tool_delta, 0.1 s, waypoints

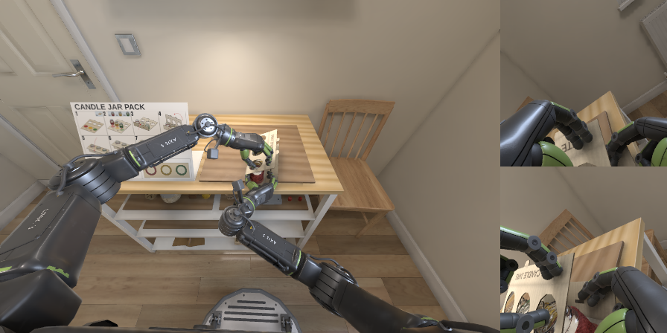R 33 475 413, -11 27 96, 99 5 10, 64, tips 15 8 125, 24 86 126, 6 86 125, -10 40 66, -21 39 59. L 36 411 418, 35 94 4, -94 35 -7, 34, tips 15 -22 124, 23 -72 125, 6 -72 126, -10 -40 66, -22 -39 60. Base. Head 2 46. Camera 533, 0 72 70, 100 0 0

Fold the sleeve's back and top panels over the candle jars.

R500500500501500500501t500499500i500500500m500500500r500500500l500500500 L494505501496500500511t500506500i500490500m500494500r500500499l500500500 B500500500 E501500
